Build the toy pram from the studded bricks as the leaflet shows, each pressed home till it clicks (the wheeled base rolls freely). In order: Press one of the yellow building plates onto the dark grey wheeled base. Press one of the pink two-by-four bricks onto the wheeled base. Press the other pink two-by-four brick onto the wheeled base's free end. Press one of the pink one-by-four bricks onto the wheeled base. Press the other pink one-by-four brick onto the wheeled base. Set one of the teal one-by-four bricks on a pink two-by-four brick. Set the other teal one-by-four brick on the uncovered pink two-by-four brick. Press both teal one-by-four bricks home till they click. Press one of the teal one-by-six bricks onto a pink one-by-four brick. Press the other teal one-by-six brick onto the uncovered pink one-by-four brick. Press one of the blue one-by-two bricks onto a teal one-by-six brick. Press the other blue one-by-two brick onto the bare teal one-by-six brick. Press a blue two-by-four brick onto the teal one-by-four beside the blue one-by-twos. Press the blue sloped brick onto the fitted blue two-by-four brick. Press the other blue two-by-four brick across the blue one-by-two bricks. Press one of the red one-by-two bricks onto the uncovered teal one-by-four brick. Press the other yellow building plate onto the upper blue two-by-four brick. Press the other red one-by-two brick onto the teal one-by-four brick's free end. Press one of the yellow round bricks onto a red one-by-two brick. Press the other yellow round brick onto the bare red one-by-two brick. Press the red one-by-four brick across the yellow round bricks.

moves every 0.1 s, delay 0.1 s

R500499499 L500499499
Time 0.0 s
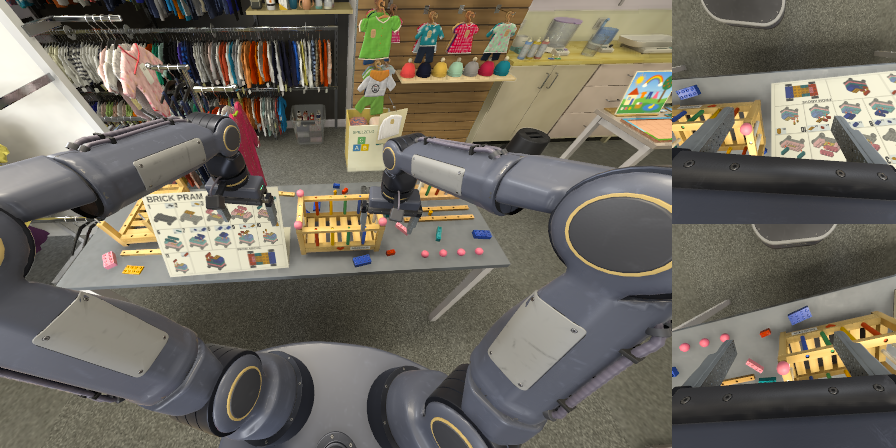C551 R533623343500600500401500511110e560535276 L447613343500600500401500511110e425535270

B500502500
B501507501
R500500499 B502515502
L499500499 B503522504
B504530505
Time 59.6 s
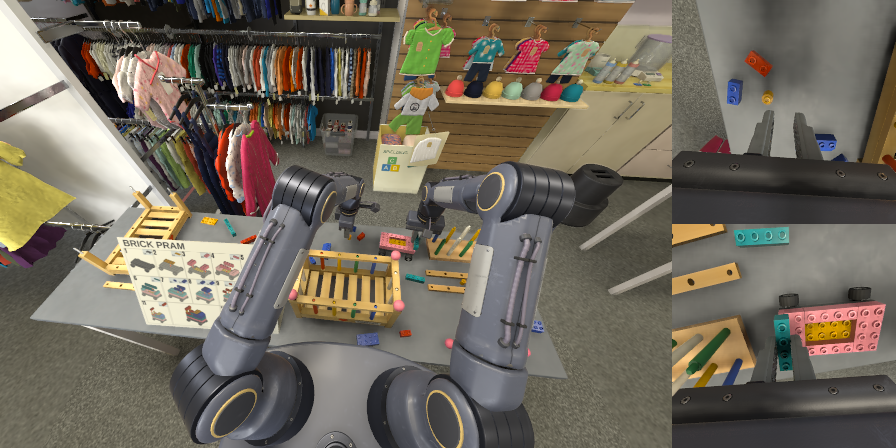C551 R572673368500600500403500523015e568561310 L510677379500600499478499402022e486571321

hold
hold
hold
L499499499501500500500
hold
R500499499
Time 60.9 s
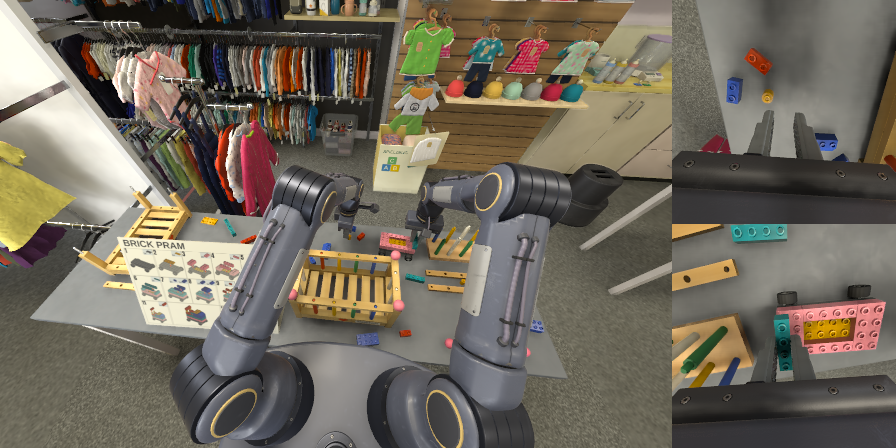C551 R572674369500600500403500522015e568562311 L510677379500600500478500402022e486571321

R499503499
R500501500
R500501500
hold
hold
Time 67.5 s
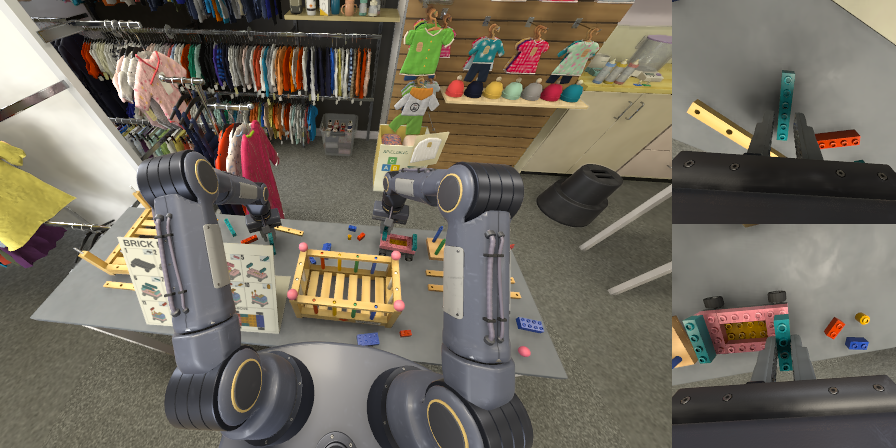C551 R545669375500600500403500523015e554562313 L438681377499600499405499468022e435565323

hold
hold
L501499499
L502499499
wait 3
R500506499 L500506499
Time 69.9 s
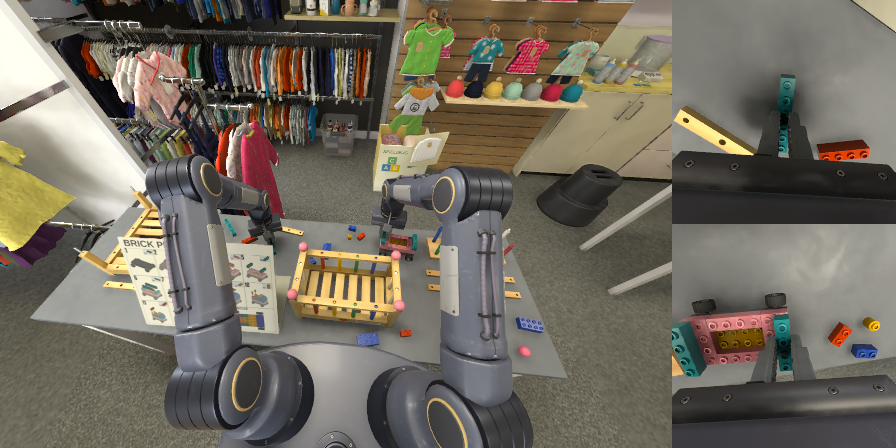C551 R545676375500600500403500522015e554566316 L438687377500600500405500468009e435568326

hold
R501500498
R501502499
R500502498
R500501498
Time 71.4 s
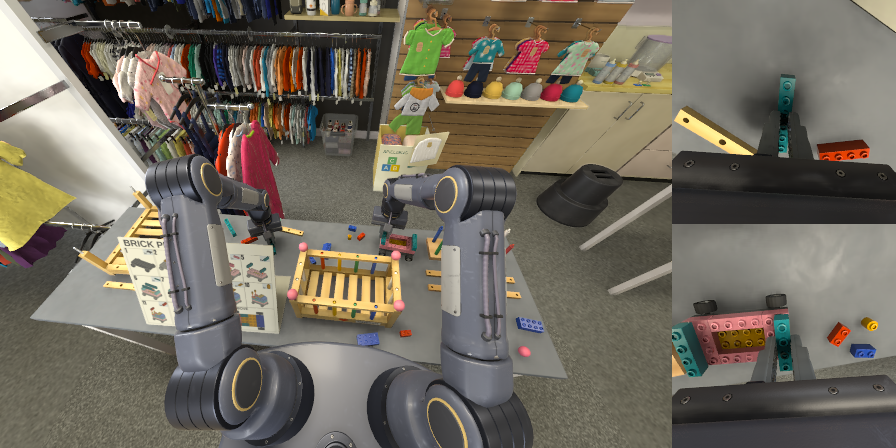C551 R545675375499600500403499522015e555566315 L438687377500600500405500468009e434568326

R501501500
hold
hold
R500500499
hold
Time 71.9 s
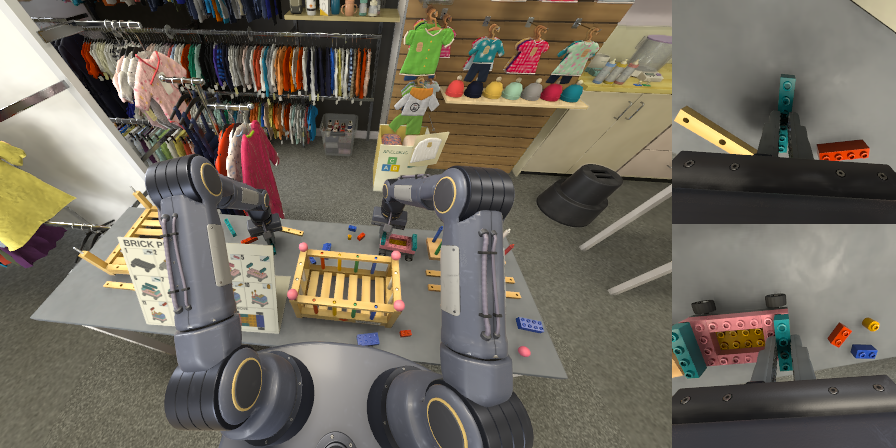C551 R545676375499600499403499522015e555566316 L438687377500600500405500468009e435568326

hold
hold
hold
R501500499500500500510 L501490499
L503480498500502500500
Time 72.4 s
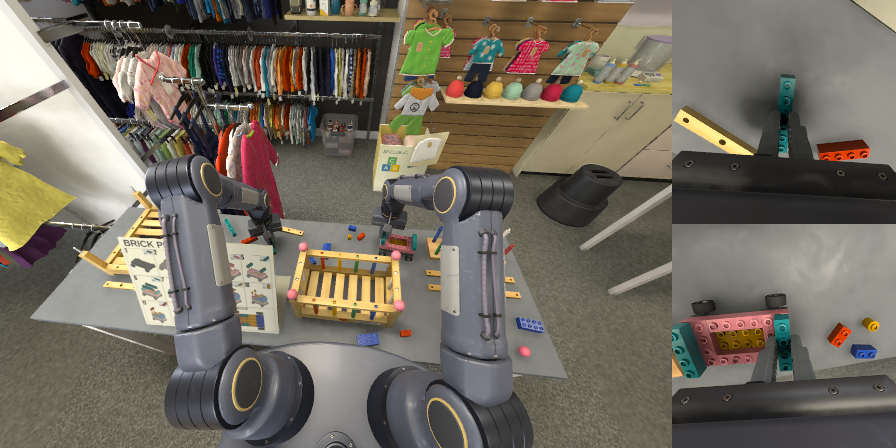C551 R545676375499600500403499522015e554566316 L438687377500600500405500468009e435568326

R500499499 L511470498500506500500
R500498499 L522466497500511500500
R500496499 L538470496500519501500
R501494499 L552480495500526501500
R502491499 L562487494500531500500
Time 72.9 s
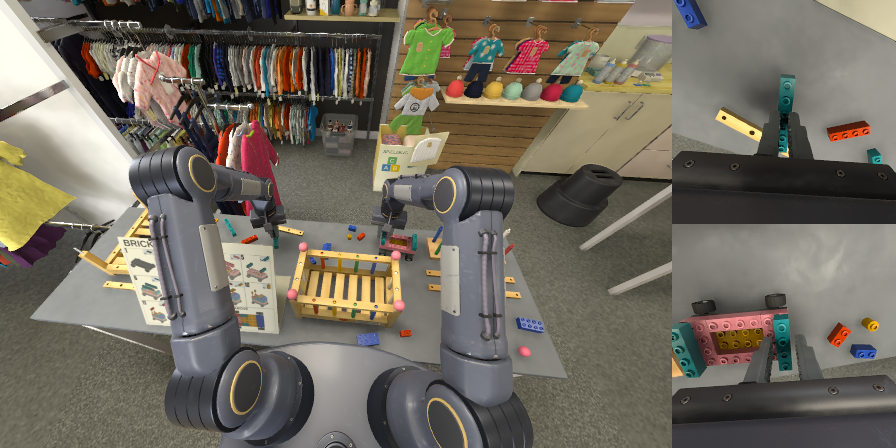C551 R545675375499600499403499522025e555566316 L446674376500600500401500483009e437560320

R505487498500500500540 L563493494500532500500
R511482497500500499540 L565497493500533500500
R518480496500500499540 L565499494500533500500
R524489494500500500540 L559500494500530500500
R528500493501500500538 L554501494500527499500
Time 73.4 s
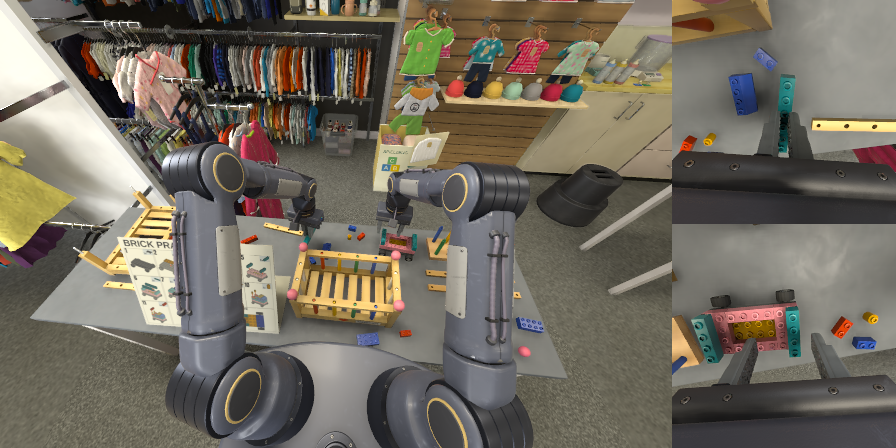C551 R548669374500600500403500522060e557562312 L475670373499600500406499534009e450559322

R523508494 L540501496500520499500
R515509496 L526500497500513500500
R506506498 L512499498500506500500
hold
hold
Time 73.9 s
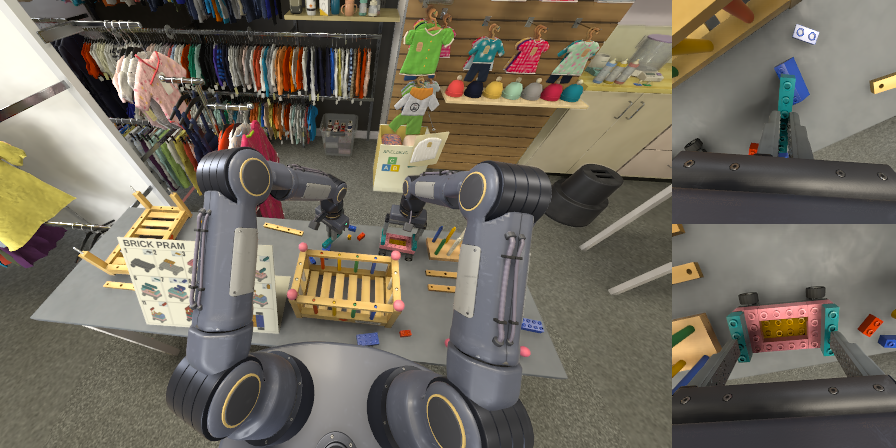C551 R558671372500600500403499522103e562561312 L497671371500600500426500567009e458563324

L499500499500500500500
hold
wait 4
L499499500
hold
L499499499
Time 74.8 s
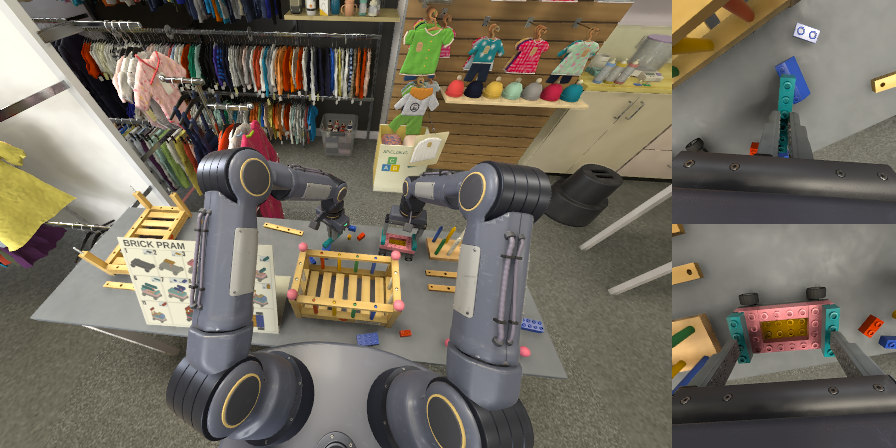C551 R558671372500600500403500522103e562561312 L497671372500600500426500567009e458563324

hold
hold
R499502499500500499500
R499505499
R499506499
R500505499
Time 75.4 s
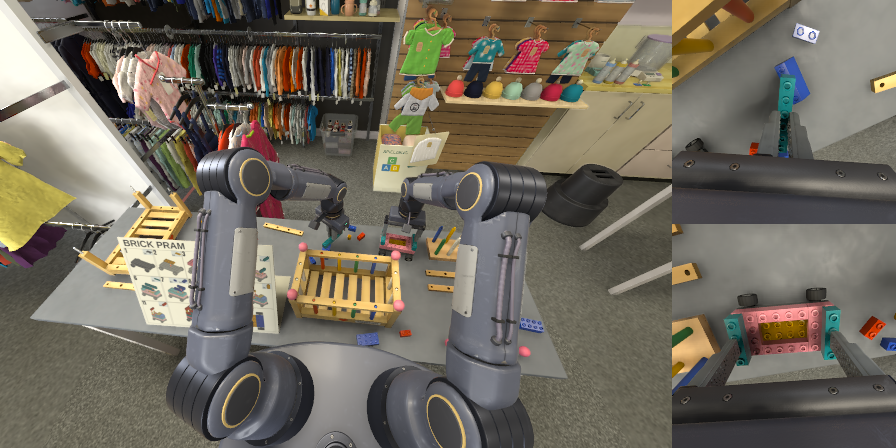C551 R558672372500600500403500522103e561562312 L497671372500600500426500567009e458563324

R500505499
R501507499
R501509499
R501511499
hold
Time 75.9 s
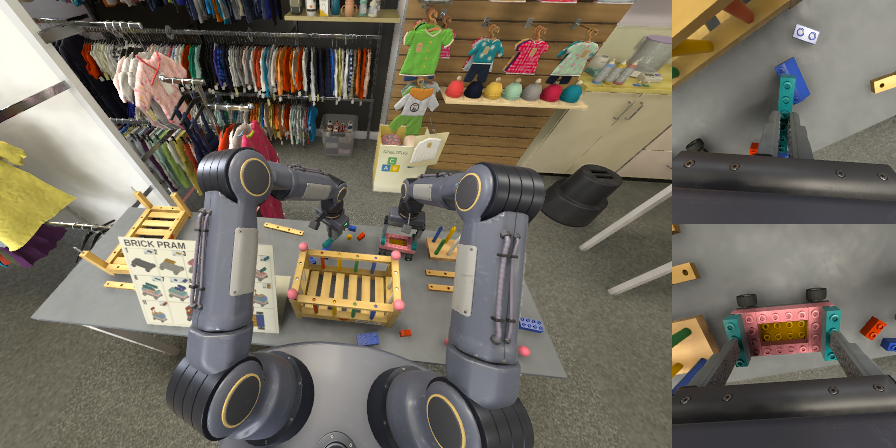C551 R558673373500600500403500522103e562563313 L497671372500600500426500567009e459563325

hold
hold
R500505499
R500502499 L501499500500501500500
R500499499 L506497499500503500500
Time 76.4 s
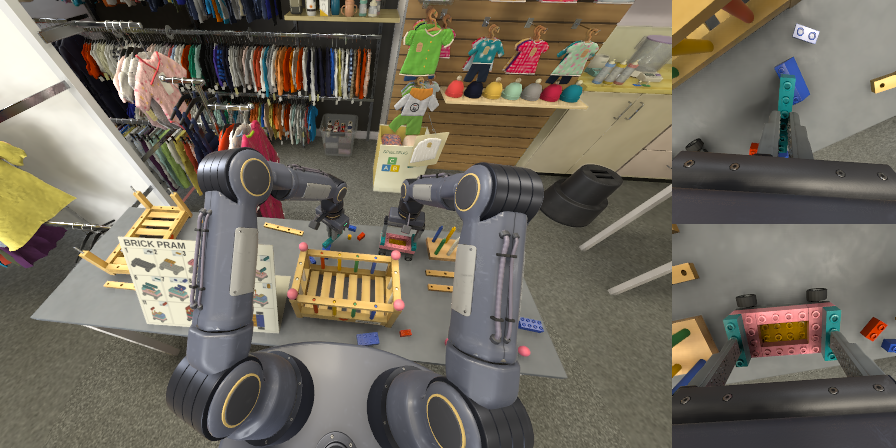C551 R558673372500600500403500522103e561563313 L497671372500600500426500567009e459563325

R501496498500501500500 L514494497500507500500
R503491495500504500500 L526490496500513500500
R507486490501508500473e497488491 L537488496500519500500
R513480483502514500500e500480483 L547489495500524500500
R520476475503521500500 L553491495500527500500
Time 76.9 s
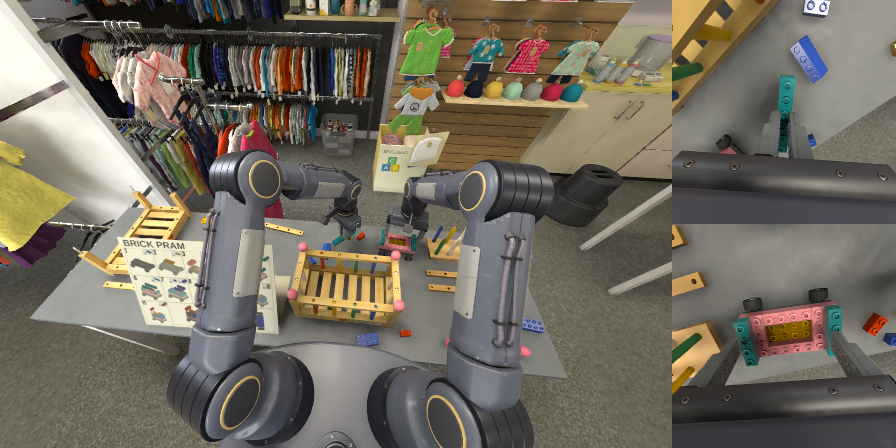C551 R559670370500600500404500528103e561560311 L507667371500600499439500579009e463564324

R525475468503526501500 L556493494501528500500
R529476465503530501500 L557496494501529499500
R530477463503531502500 L557498494500529499500
R530477463503531502500 L555500495500528500500
R530478463502531502500 L550502495500526500500
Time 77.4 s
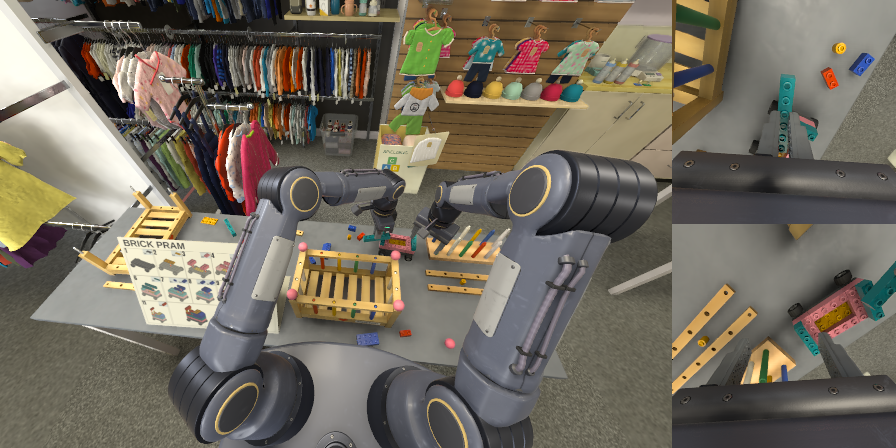C551 R572658355500600506427496568076e565546294 L536665368500600500486500599009e479573326

R529478463502532503500 L543503496500522499500
R529478462503532503500 L531503497500516499500
R529478463503531503500 L520503498501511500500
R527479465502529503500 L510501498501506500500
R524482469502526504500
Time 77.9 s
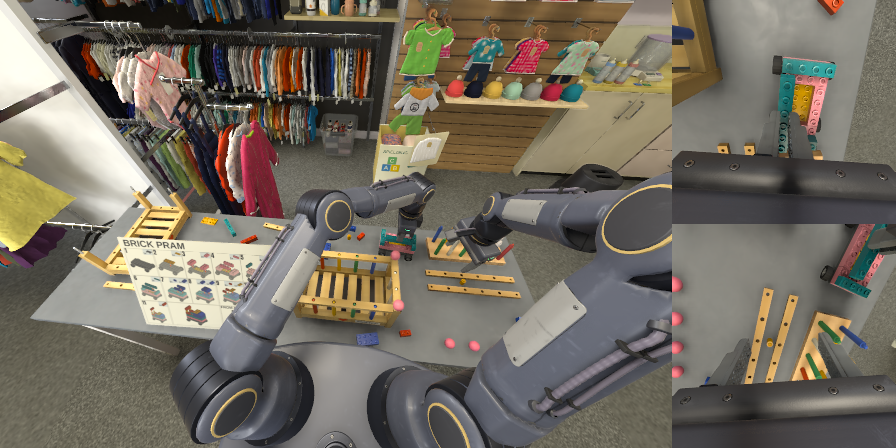C551 R589646334499599512481488597076e570536273 L556666367499600500522500598009e494585324

R518486477502519503500
R512490484501513501500
R505495491500506500500
hold
R499499499500500500500
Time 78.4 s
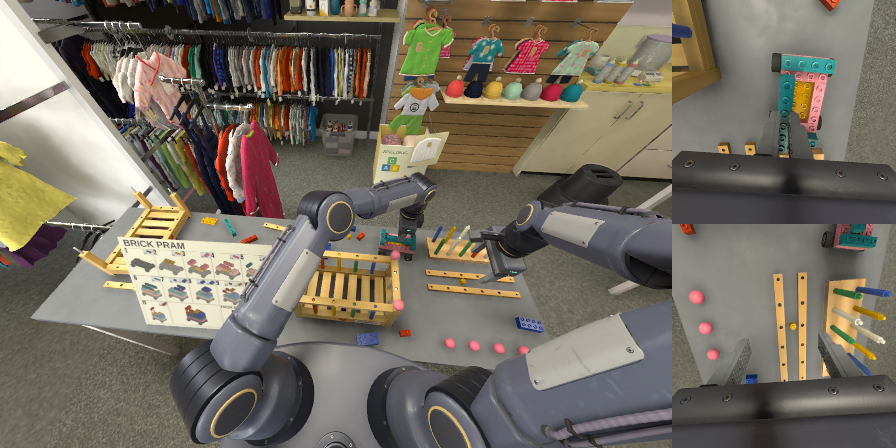C551 R596641325499599515507485599076e574534260 L556666367499600500522500597009e494586324

hold
L499500499
L498501499501500504500
L496503499502500508500
L497504498502500506500
L498504498
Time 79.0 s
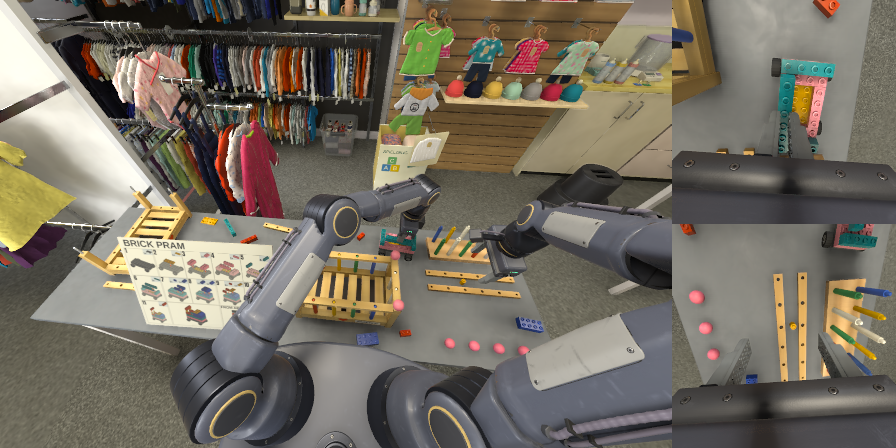C551 R596641325499599515507485599076e574534259 L556667367493600502522500597009e497588323

L498503499
L499503499
L501502499
L503501499
L503500498500500498500
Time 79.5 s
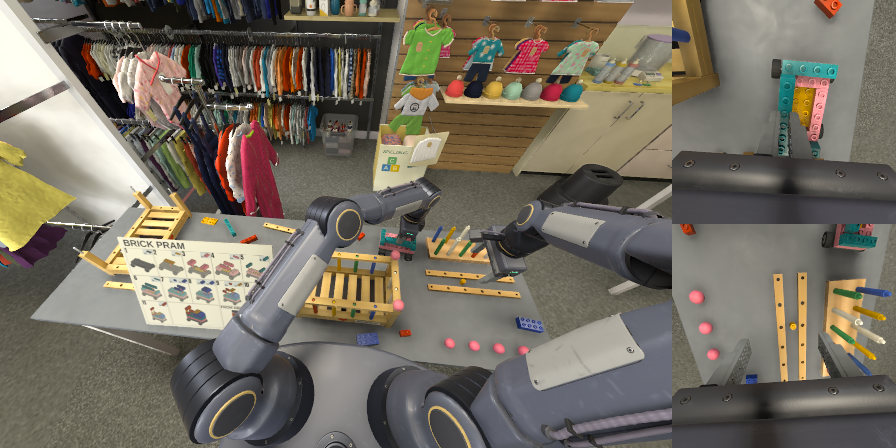C551 R596641325499599515507485599076e574534259 L556669367492600502522500598009e498589322

L502501498499500495500
L500502499499500494500
L500503499499500495500
L500504499499500497500
L500506499
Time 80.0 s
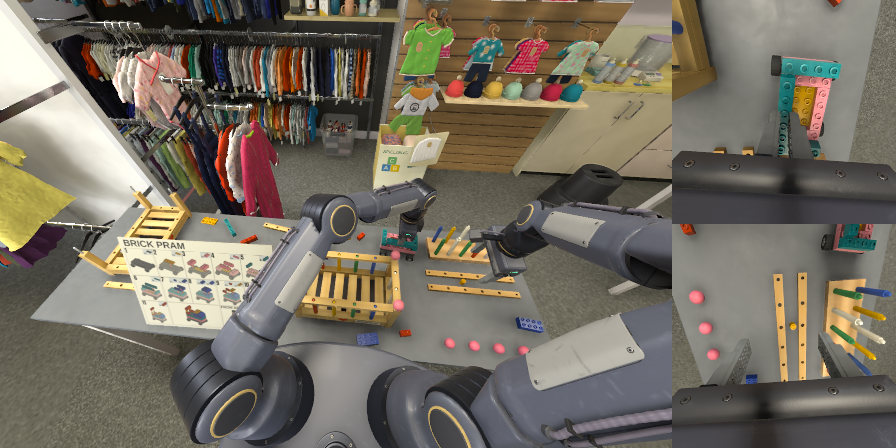C551 R596641325499599515507485599076e574534259 L557671366499600501522500598009e496588324

L499506499
L498505499
L498502500
L499501500
hold
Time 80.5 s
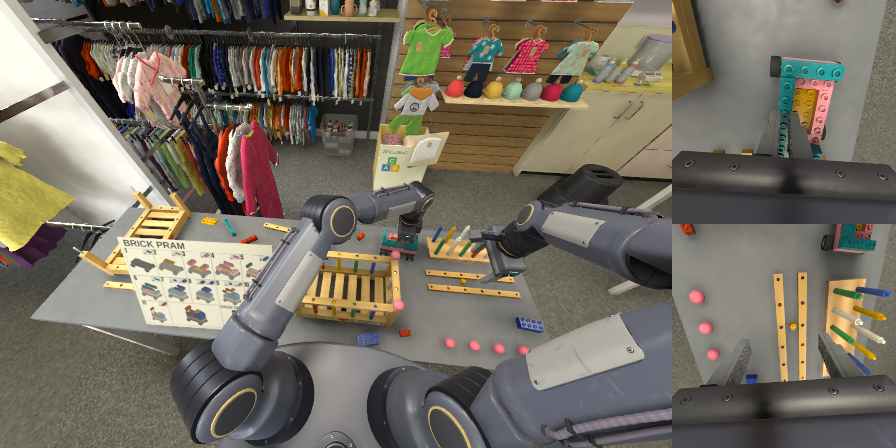C551 R596641325499599515507485599076e574534260 L557673366500600500522500598009e496589325

hold
hold
hold
L499504499
L499506499
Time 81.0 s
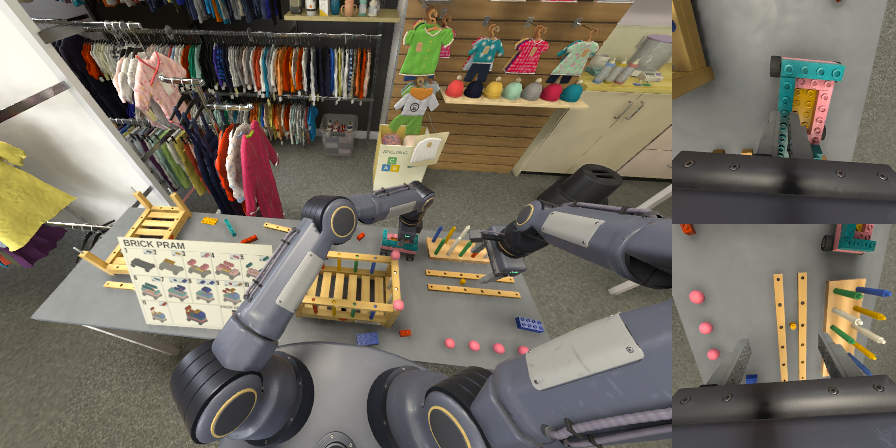C551 R596641325499599515507485599076e574534260 L557673366500600500522500598009e496590325

L498509499
L498511500
L498511500
hold
hold
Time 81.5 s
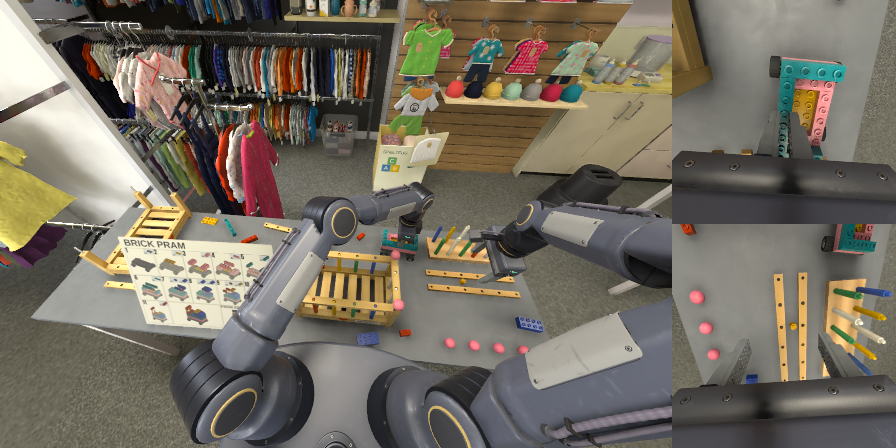C551 R596641326499599515507485599076e574534260 L558674367500600500522500598009e496591325

hold
hold
L498505499500500500510
L498502499
L499501499
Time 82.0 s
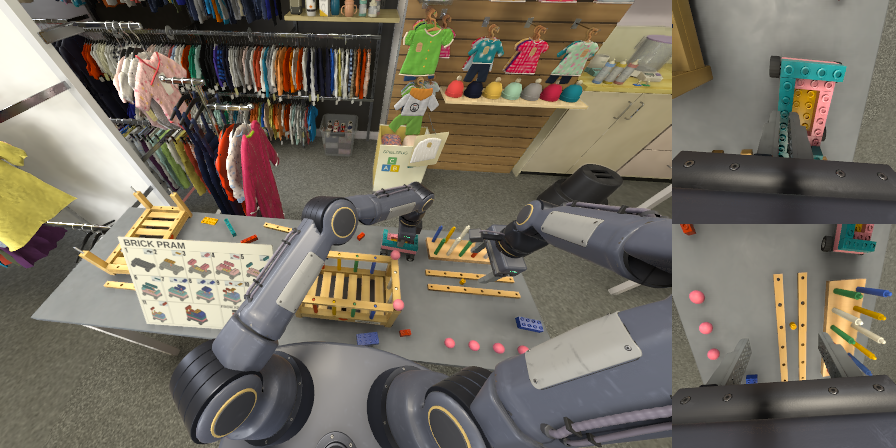C551 R596641326499599515507485599076e574534260 L558674367500600500522500598009e496590325

L499499499
L499497499
L499493499
L497487499501501500500
L492482501500503500503
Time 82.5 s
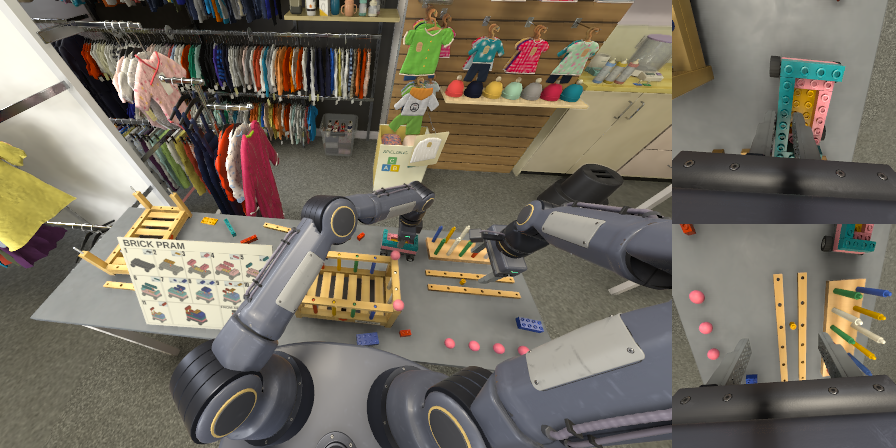C551 R596641325499599515507485599076e574534259 L558673366500600500522500597019e496590325

L480483505500508500500
L466489508500514500500e470485511
L452494512500520500500
L442499515500524500500
L439505515500526500500
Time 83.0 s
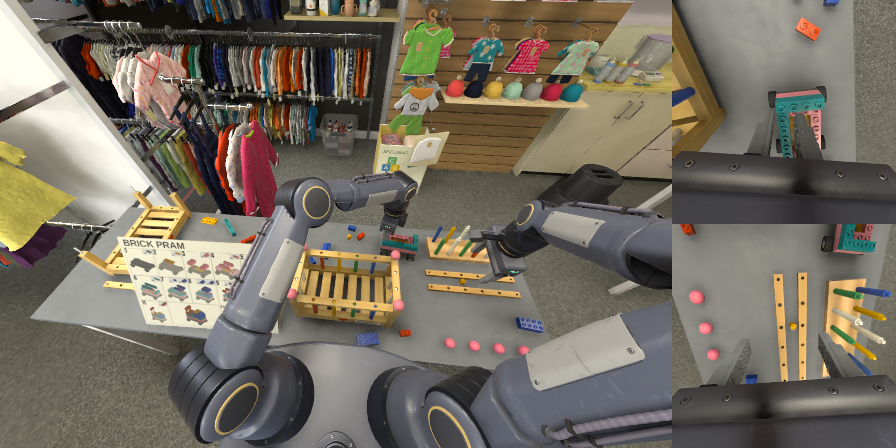C551 R596641325499599515507485599076e574534259 L542667371500600500545500590022e484581328

L440511514499526500500
L443514514499524500500
L450515513500521500500
L464515508500515500500
L480515504500509500500
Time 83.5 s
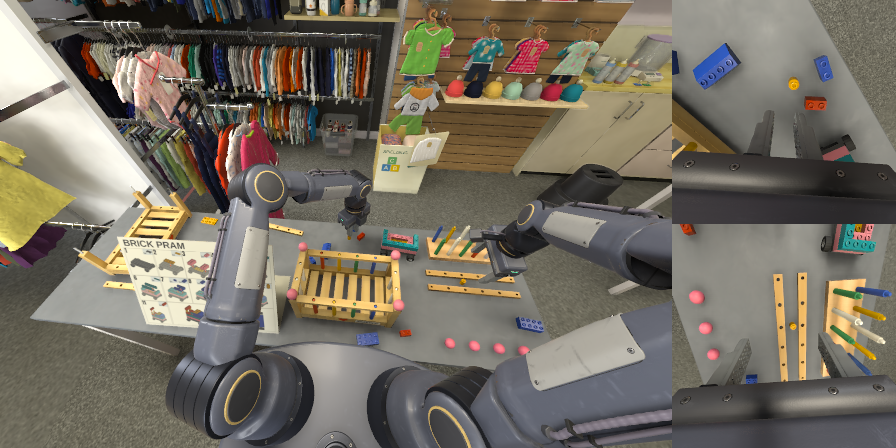C551 R597641325499599515507485599076e575534259 L514673379500600500577500563022e461579333

L491510501
hold
hold
hold
B500502500
B500508500
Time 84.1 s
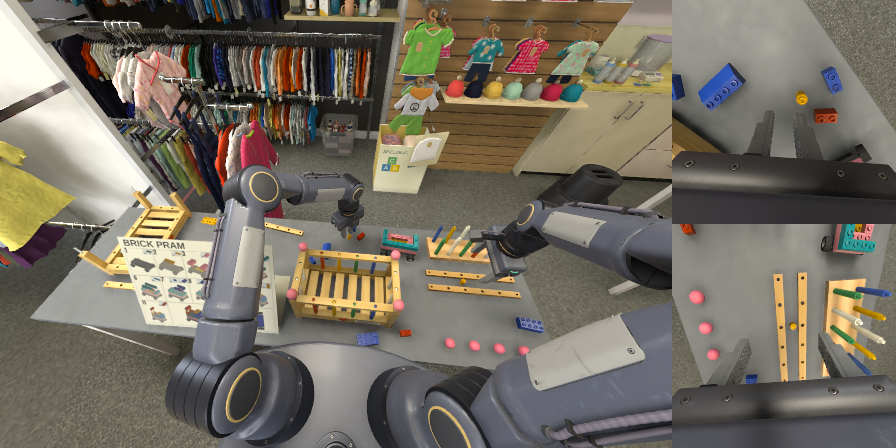C551 R597641325499599515507485599076e574534259 L510677379500600500581500559022e458581334

B500518500
B500528500
B500537500
B500545500
B500552500
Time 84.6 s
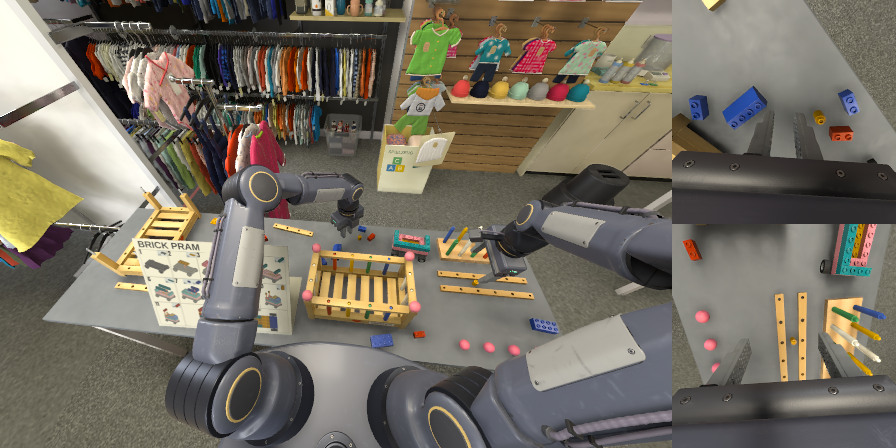C551 R596641325499599515507485599076e576534259 L510677379500600500581500559022e459580334

B500558500
B500565500
B501569500
B501571500
B500571500
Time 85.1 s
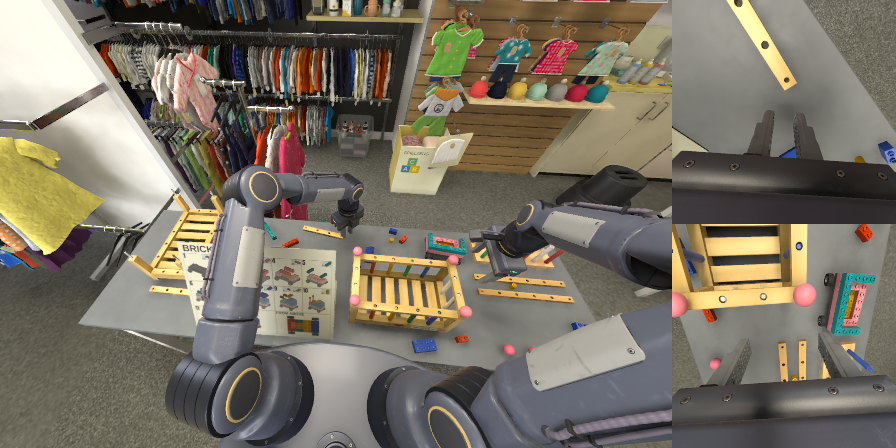C551 R596641325499599515507485599076e574534259 L510677379500600500581500559022e457581335

B500572500
B500572500
B500568500
B500565500
B500559499
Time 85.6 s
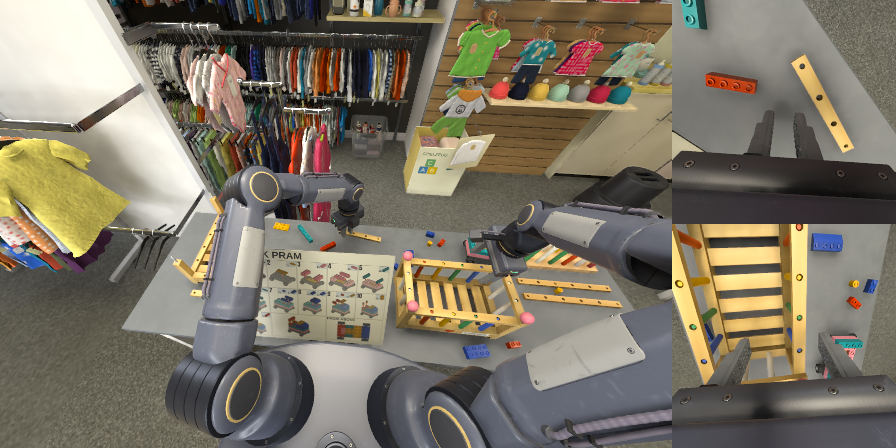C551 R597641325499599515507485599076e578534259 L510677379500600500581500559022e461581334

B500552500
B500544500
B500536500
B500528500
B500518500
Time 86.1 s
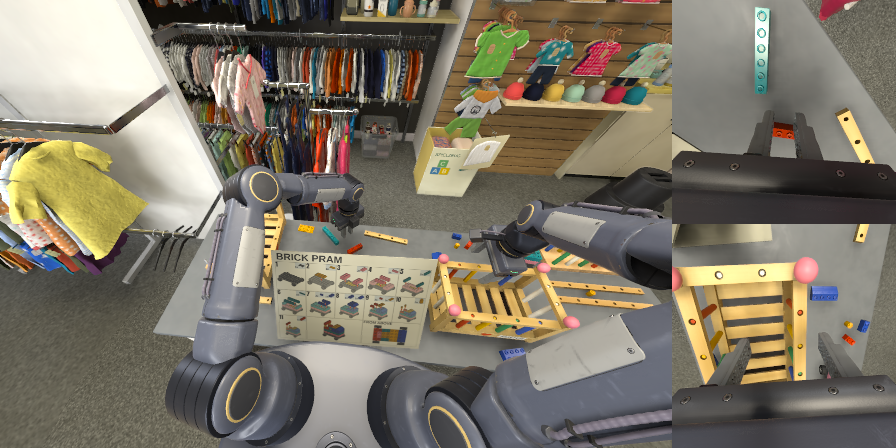C551 R597641325499599515507485599076e576534259 L511677379500600500581500559022e460581334

B500509500
hold
hold
hold
hold
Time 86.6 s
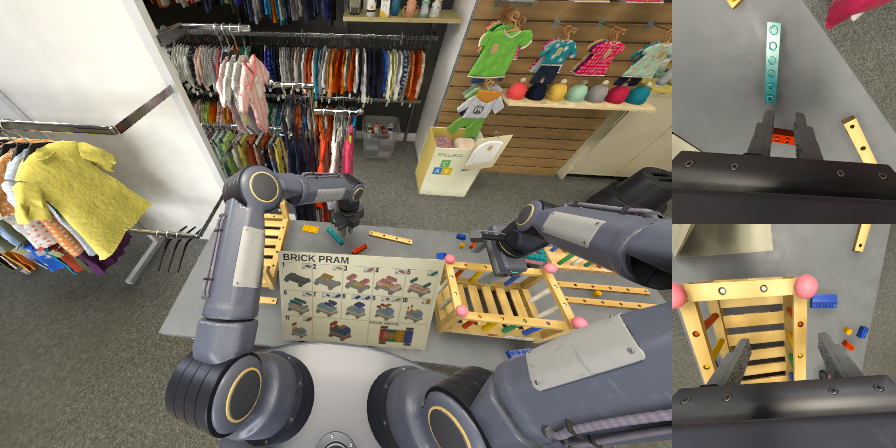C551 R596641325499599515507485599076e574534259 L510677379500600500581500559022e458581334

R503499493501505501500 L494501502
R509499486501511502500 L488503506
R518498476502520503500 L481505511
R523498468502527505500 L478507513
R527498463503531506500 L479507512
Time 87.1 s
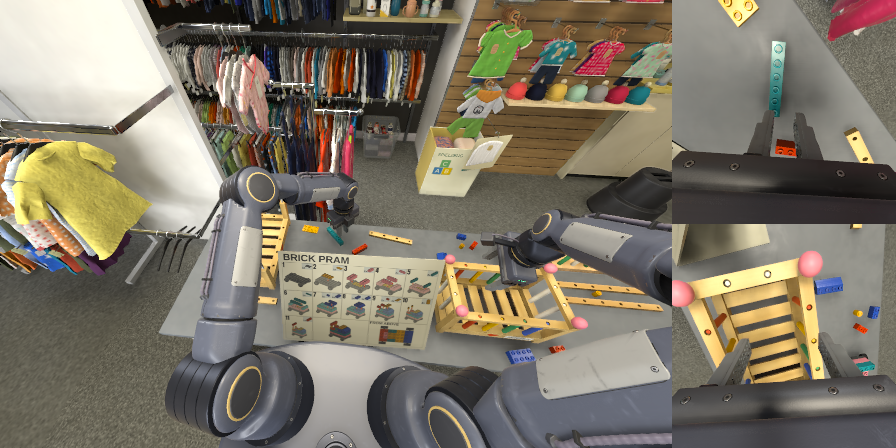C551 R601641320499599517522484596076e576534254 L506678382500600500581500559022e456582335

R529498461503533507500 L484505509
R529498461503532507500 L492502504
R529498461502532507500
R530498460502533508500
R530499461502533508500
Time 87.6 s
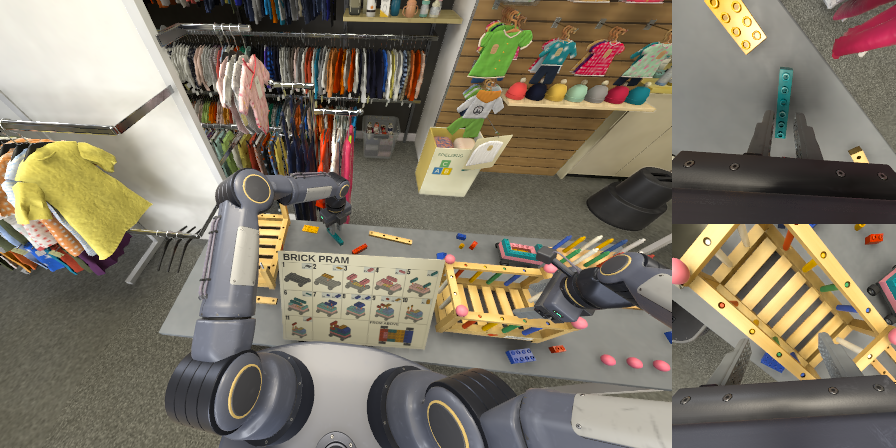C551 R617640299498597524577487562076e582536235 L500681386500600500581500559022e452584336

R529503462503532508500
R527508464502529508500e500500501
R518512475501520506500e502497516
R509513488501511503500e503497522
R505514493501506501500e507500514
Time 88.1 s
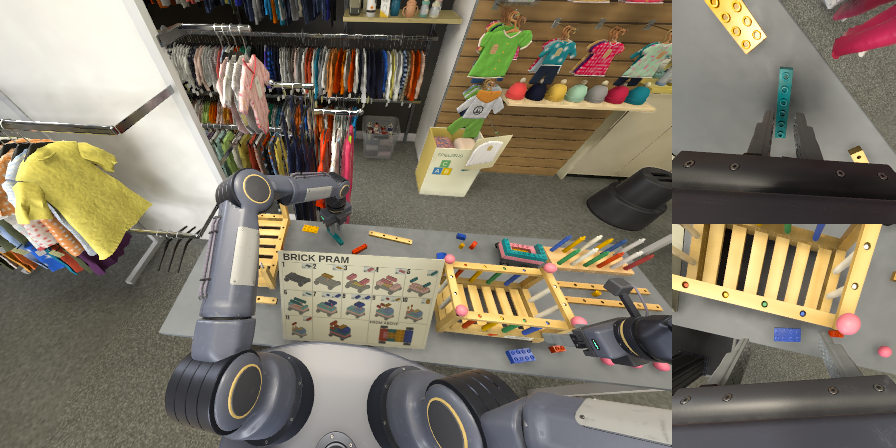C551 R630644283497596528598497519076e582537232 L500681386500600500581500559022e452584337

R504514493500504501500
R504514492500505501500
R504520492500505501500
R503537494500504501500
R501554497
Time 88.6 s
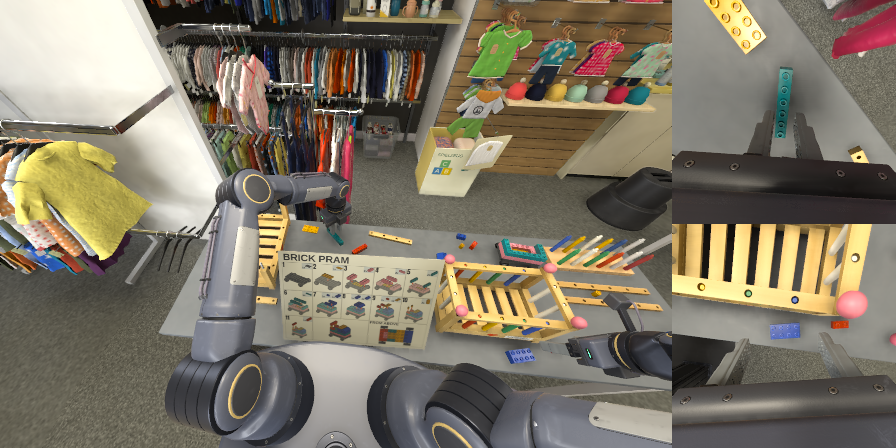C551 R632654279497596529599499510076e589540230 L500681386500600500581500559022e453584336

R499559499
R498551500
R498538500
R499522499
R499509498
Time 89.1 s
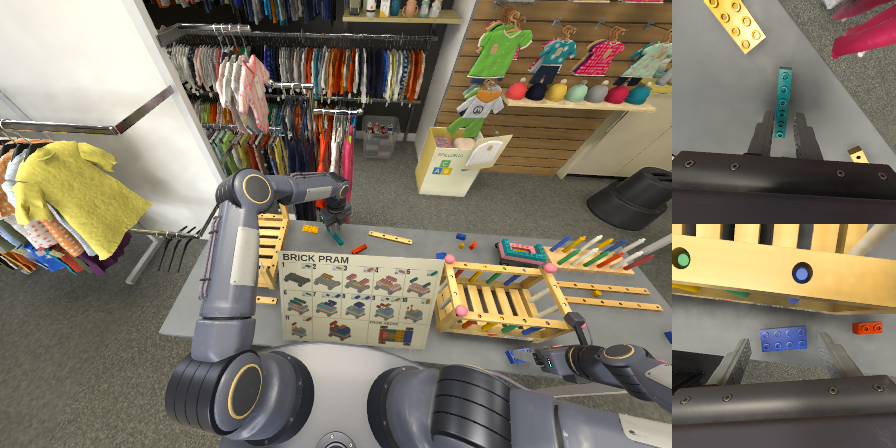C551 R632678279497595530600500509076e610557225 L500681386500600500581500559022e452584336

hold
R499499499
hold
R499501499 L499501500
R499508498e506509496 L498507500
R498514498e511515494 L497512499
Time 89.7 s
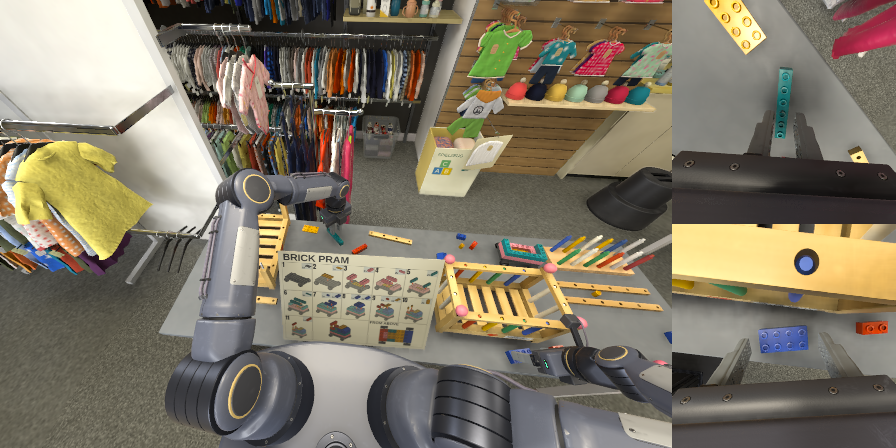C551 R632681279497596529600500509076e612559226 L500681386500600500581500559022e452584337

R498517499e512517495 L497514499
R499515499500499500475e511515498 L498512499500500500478
R499509500e506509500 L498507500
Re502502501 L498501500
L498499500
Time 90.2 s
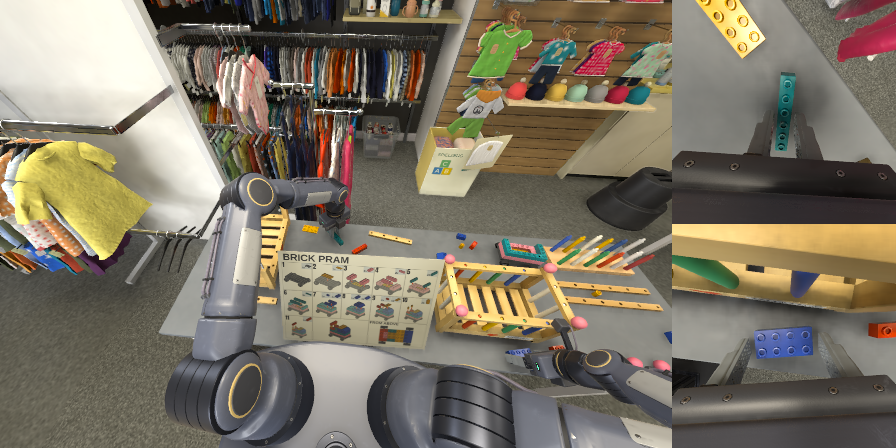C551 R632688279497596529599500510076e617566223 L499687386500600499581501559022e453588338

hold
hold
hold
hold
hold
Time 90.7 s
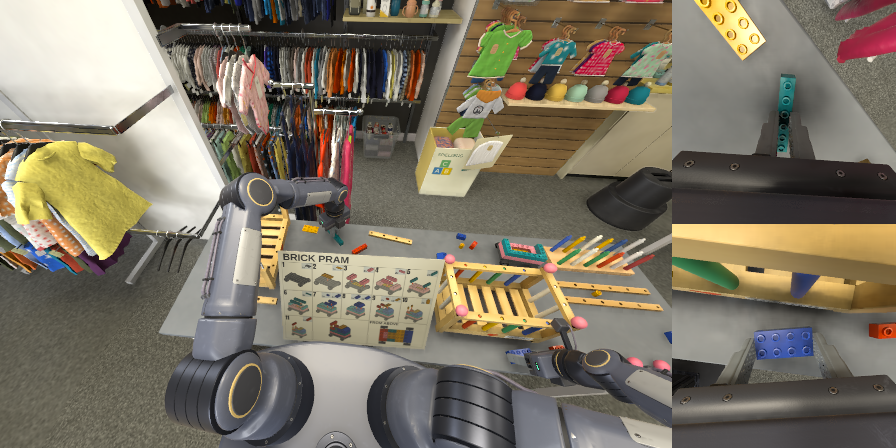C551 R632688279497596529599500510063e617566224 L499687387500600500581500559011e453588338

hold
R498490499 L500493499
R497479499 L501484499501499500500
R494463499 L504473498501496500500
R491450499500499500500 L509465497500491500500
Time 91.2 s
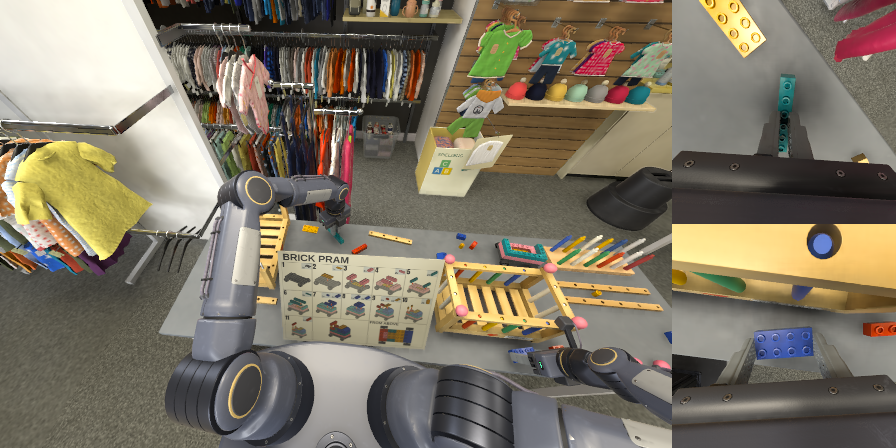C551 R631685279497596529599500510063e614563223 L499684387500600500580500560009e452586337

R487442500500497499500 L520464496500483499500
R482440501500496500500 L528467494500476500500
R481451502500496500500 L525477494500478500500
R483464503500496500500 L518485495500484500500
R484472503500496500500e472485503 L513490497500488500500
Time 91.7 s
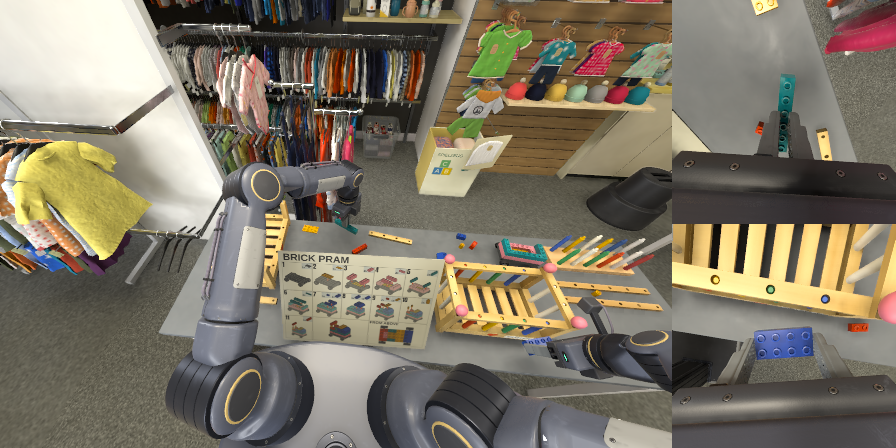C551 R624656280497596528599499515063e592543224 L510668385500600500557500582009e459578333

R483472504500496501500e478493489 L513490496500488500500
R475470512500493500500e482498481 L512490496500489500500
R467468523499490499500e488501483 L511491496500490499500
R468471536498488499500 L507494498500494500500
R475477544499487500500
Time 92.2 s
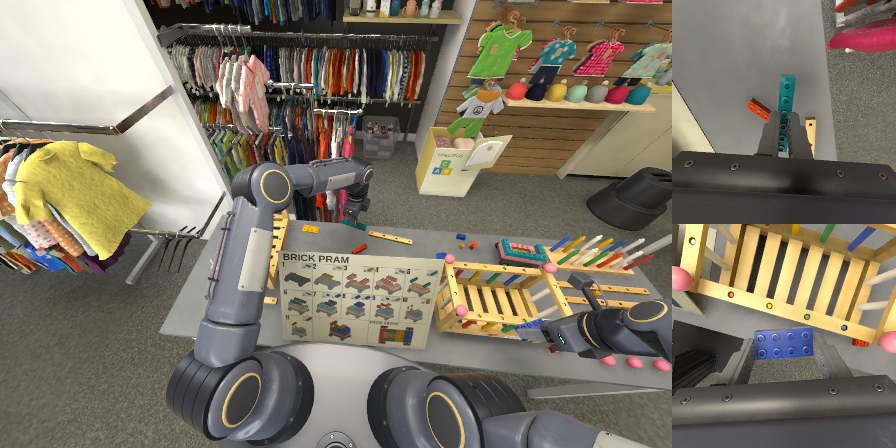C551 R614643285494596527597499525063e580540219 L516664383500600500541500591009e464576332

R485485540500489500500 L500499500500500500500
R492490529500493500500
R497494515
hold
R499499500
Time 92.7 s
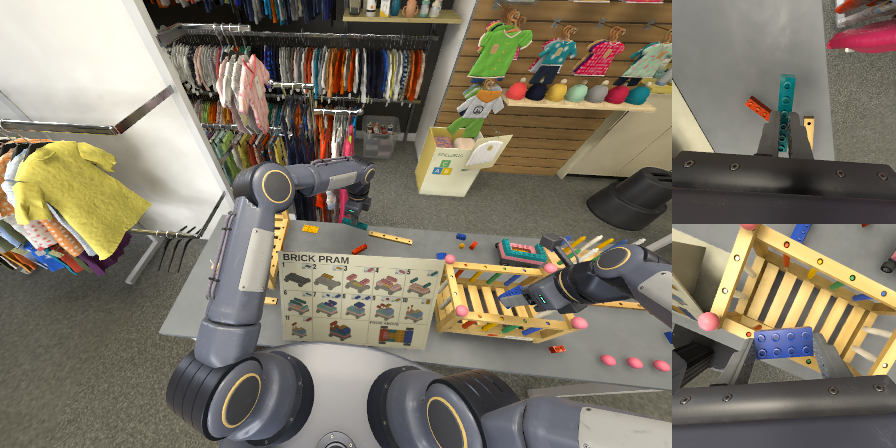C551 R607636302491597523592499540063e582537230 L517663383500600500539500592009e465576331

hold
hold
hold
B500499500
B500494500
B500487500
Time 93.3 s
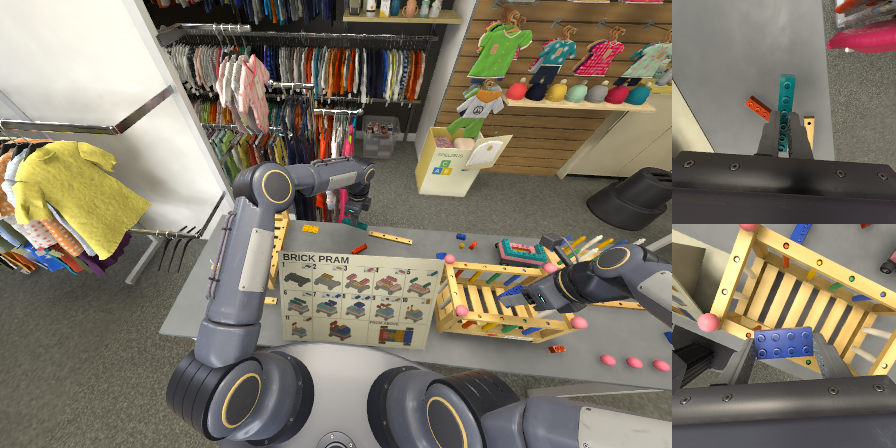C551 R607636302491597524592499539063e582537230 L517663383500600500539500592009e465576331

B500479500
B500471500
B500463500
B500457500
B500450500
